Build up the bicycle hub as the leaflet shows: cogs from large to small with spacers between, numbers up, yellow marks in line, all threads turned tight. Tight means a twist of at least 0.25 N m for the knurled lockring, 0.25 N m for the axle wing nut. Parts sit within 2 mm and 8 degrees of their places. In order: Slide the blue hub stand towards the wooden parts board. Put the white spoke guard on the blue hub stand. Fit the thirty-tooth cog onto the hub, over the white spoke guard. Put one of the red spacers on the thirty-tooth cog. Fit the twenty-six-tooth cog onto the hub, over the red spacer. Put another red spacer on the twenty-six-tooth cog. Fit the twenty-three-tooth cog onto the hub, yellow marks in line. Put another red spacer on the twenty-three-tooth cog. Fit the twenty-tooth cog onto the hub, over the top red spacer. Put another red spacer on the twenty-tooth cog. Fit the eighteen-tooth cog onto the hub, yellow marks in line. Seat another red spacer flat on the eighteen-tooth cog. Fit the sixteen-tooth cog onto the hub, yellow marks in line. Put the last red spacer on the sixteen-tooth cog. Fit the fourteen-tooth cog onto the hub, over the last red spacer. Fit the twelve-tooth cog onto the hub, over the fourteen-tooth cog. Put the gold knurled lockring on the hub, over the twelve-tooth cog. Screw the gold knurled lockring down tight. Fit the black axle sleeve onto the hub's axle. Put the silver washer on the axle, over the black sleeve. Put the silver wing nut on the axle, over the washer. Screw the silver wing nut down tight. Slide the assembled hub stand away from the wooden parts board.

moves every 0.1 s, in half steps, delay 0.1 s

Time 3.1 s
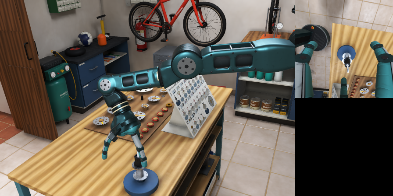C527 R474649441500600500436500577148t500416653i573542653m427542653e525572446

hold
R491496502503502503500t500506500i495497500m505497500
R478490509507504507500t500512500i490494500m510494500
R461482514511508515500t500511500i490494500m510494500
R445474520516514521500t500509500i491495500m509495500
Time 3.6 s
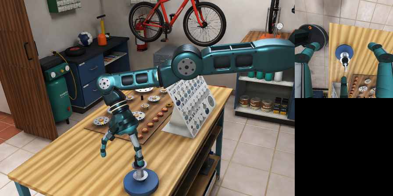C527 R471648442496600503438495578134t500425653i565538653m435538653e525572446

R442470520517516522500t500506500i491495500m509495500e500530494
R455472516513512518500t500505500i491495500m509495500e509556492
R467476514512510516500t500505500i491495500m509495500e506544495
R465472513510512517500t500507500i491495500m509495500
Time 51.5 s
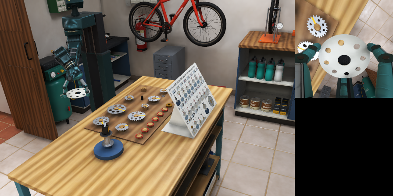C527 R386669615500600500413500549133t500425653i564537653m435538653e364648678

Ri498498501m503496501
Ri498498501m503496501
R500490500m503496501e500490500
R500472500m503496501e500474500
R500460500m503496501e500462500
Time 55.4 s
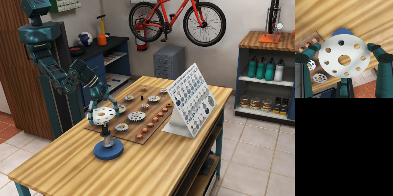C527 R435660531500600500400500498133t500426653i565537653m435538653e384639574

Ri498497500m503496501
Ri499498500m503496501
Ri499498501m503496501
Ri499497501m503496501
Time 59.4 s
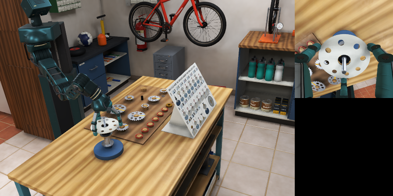C527 R437676530502600500400502497133t500425653i564537654m435538653e383648577

R500504500i499497500m503496501
R500504500i499497500m503496501
Ri499497501m503496501
Ri499497501m503496501
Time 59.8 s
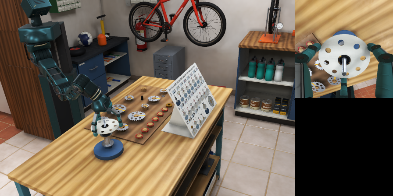C527 R437677530502600500400502497133t500425653i564537653m435538653e383649577

Ri498497501m503496501
Ri498497501m503496501
Ri498497500m503496501
Ri499497500m503496501
R500502500i499497500m503496501
R500510500i499497501m503496501
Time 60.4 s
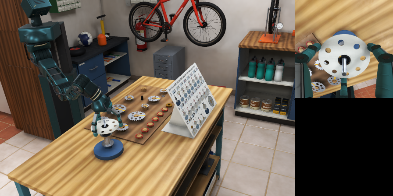C527 R437677530502600500400502497133t500425653i564537653m435538653e383649577

R500520500i499497501m503496501
R500528500i498497501m503496501
R500532500i498497501m503496501
R498526501498500501500i498497501m503496501
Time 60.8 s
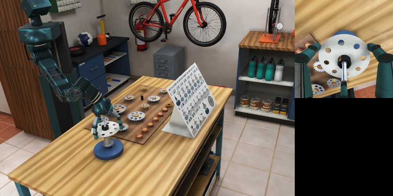C527 R437681530502600500400502497133t500425653i564537653m435538653e382651578

R500518500i499497501m503496501
R500510500i499497500m503496501
Ri499497500m503496501
Ri498497500m503496501
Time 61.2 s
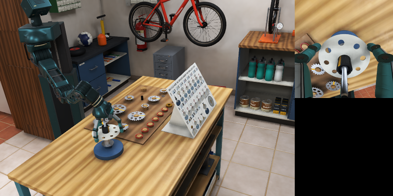C527 R437685530501600499400501497133t500425653i564537653m435538653e382653578

Ri499497501m503496501
Rt500502500i499498501m502498501
Rt500501500i500499500m501499500
R500500500500498500500t500499500i501500500m499500500
Rt500498500i501501500m499501500
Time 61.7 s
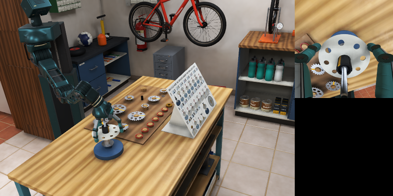C527 R437685530501600499400501497133t500425653i564537654m435538653e382653579

Rt500498500i502501500m498501500
Rt500497500i502501500m498501500
Rt500495500i504502500m497502500
hold
Ri503502500m498501500
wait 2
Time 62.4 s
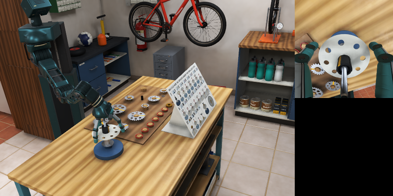C527 R437685530501600499400501497146t500418653i570541653m430541653e382653578

R500482500501498502500t500505500i498499500m502499500
R500462500i497498500m504498500
R500442500501500502500i497498499
R500430500t500503499i498499499m503498499
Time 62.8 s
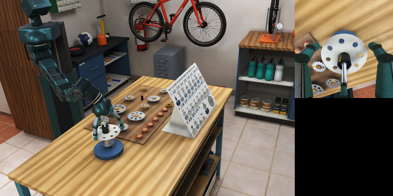C527 R437680530501600500400501496139t500423653i568539653m432539653e383650578

R500422500i497498499
R496424501500502500500t500500501i497498501m503498501
R480436497500508500500t500508502i487493502m513493502
R462450494500516500500t500500501i498499501m503498501
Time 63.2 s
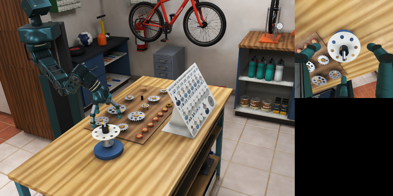C527 R437665530500600500400500496134t500425652i565538653m435537652e384641575

R460474493500518500500t500506501i492495501m508495501
R469494496500514500500t500497499i506503499m493504499
R483502498
hold
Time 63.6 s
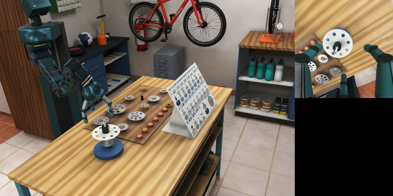C527 R430659529501600500400501508120t500429654i558534654m442533654e382642573

Rt500498499
Ri501501499
B499500501
B494500508
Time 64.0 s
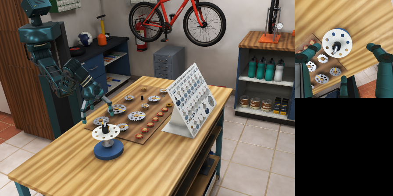C527 R429659529500600500400500508132t500426652i564537653m436537653e381642573

B485500521
R502498506 B474499537
B464498552
R503494512 B456497562
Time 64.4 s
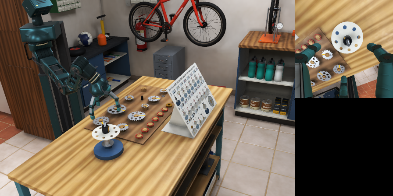C527 R438659544501600501400501501133t500425652i565537652m435537653e386642582

B451497567
R499498503 B448497570
B447496572
B449497570
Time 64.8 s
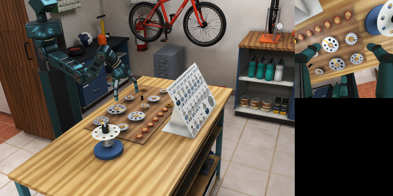C527 R458659591500600500402500480133t500425652i565537652m435537653e399642615

B454497563
B461498554
R499502494 B469498542
R498502490 B479499527
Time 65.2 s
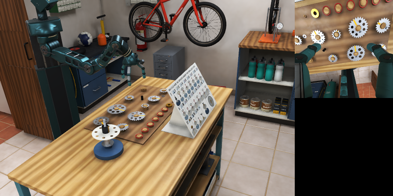C527 R467658634500600500407500463133t500425652i565537652m435537653e404642648

B490499512
R500502490
hold
hold
